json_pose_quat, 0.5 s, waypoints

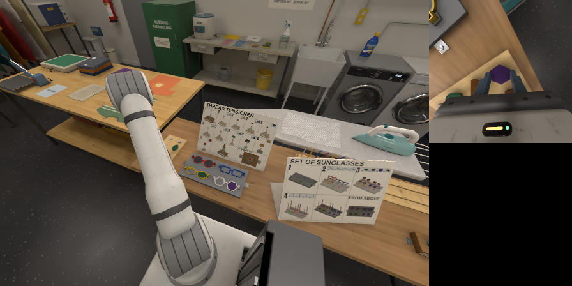R 443 -349 877, 0 0 -100, 50 87 0, 42. Base. Head -69 46. Camera -48 75 1634, 25 -65 -72, -93 -36 0
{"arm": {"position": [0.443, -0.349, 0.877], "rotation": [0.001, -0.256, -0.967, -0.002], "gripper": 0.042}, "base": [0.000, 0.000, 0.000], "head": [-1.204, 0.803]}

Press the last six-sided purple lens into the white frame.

{"arm": {"position": [0.414, -0.350, 0.909], "gripper": 0.032}}
